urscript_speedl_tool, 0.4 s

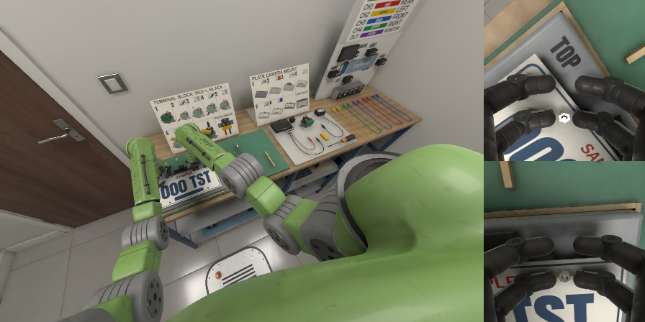R -213 706 456, -3 100 7, 93 0 36, 15, tips 18 -16 131, 18 16 130, -18 16 130, -18 -16 130. L -389 706 372, -8 100 2, 24 0 97, 16, tips 18 16 131, 18 -16 131, -18 -16 130, -18 16 130. Base. Camera 761, 0 82 57, 100 0 0

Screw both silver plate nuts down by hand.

speedl(in_tool([-0.008, -0.026, -0.002, 0.14, 0.01, -1.56]), a=5) # right
rq_move(220) # right
set_thumb([0.000, 0.000, 0.000]) # right
set_index([0.000, 0.000, 0.000]) # right
set_middle([0.000, 0.000, 0.000]) # right
set_ring([0.000, 0.000, 0.000]) # right
speedl(in_tool([-0.011, -0.027, -0.002, 0.14, 0.00, -1.56]), a=5) # left
rq_move(222) # left
set_thumb([0.000, 0.000, 0.000]) # left
set_index([0.000, 0.000, 0.000]) # left
set_middle([0.000, 0.003, 0.000]) # left
set_ring([0.000, -0.004, 0.000]) # left
set_base([0.000, 0.000, 0.000])
